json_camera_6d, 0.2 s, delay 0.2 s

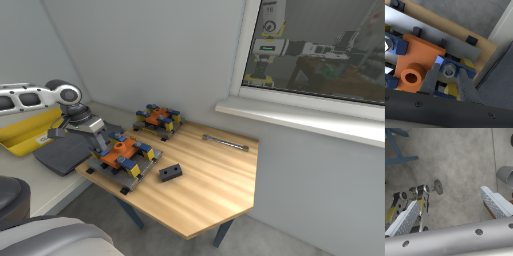R 477 234 106, 0 79 62, 87 31 -39, 110. L -350 68 477, 0 79 61, -97 -15 19, 34. Base. Camera 455, 0 -79 -61
{"right": {"position": [0.477, 0.234, 0.106], "rotation": [0.496, -0.535, 0.684, 0.868, 0.306, -0.391], "gripper": 0.110}, "left": {"position": [-0.350, 0.068, 0.477], "rotation": [-0.240, 0.595, -0.767, -0.971, -0.148, 0.189], "gripper": 0.034}, "base": [0.000, 0.000, 0.000]}

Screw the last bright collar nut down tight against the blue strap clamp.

{"right": {"position": [0.477, 0.234, 0.105], "rotation": [0.496, -0.535, 0.684, 0.868, 0.306, -0.391], "gripper": 0.110}, "left": {"position": [-0.350, 0.068, 0.477], "rotation": [0.552, 0.511, -0.659, -0.834, 0.338, -0.436], "gripper": 0.034}, "base": [0.000, 0.000, 0.000]}
